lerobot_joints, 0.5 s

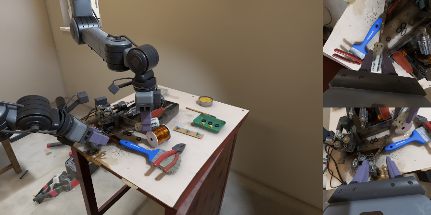R joints -11 -11 -1 79 -59 -48 146, 304 56 57, 5 71 -70, 100 -8 -2, 50. L joints -2 1 -18 91 27 -87 28, 409 167 85, 3 1 -100, -60 80 -1, 28. Torso joints 628. Base. Camera 768 -255 440, -51 72 -47, 81 59 1
{"right_j1.pos": -11.5, "right_j2.pos": -10.6, "right_j3.pos": -1.4, "right_j4.pos": 79.4, "right_j5.pos": -59.4, "right_j6.pos": -48.1, "right_j7.pos": 146.4, "right_grip.pos": 54, "left_j1.pos": -2.3, "left_j2.pos": 0.8, "left_j3.pos": -18.2, "left_j4.pos": 91.4, "left_j5.pos": 27.0, "left_j6.pos": -87.5, "left_j7.pos": 27.8, "left_grip.pos": 30, "t1.pos": 627.8, "forward.pos": 0.0, "left.pos": 0.0, "turn_left.pos": 0.0}

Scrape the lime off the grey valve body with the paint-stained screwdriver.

{"right_j1.pos": -12.1, "right_j2.pos": -10.3, "right_j3.pos": -2.3, "right_j4.pos": 79.3, "right_j5.pos": -56.6, "right_j6.pos": -47.6, "right_j7.pos": 144.3, "right_grip.pos": 53, "left_j1.pos": -0.5, "left_j2.pos": 0.3, "left_j3.pos": -19.5, "left_j4.pos": 89.5, "left_j5.pos": 27.0, "left_j6.pos": -88.4, "left_j7.pos": 28.3, "left_grip.pos": 0, "t1.pos": 627.1, "forward.pos": -0.1, "left.pos": -0.1, "turn_left.pos": 0.0}
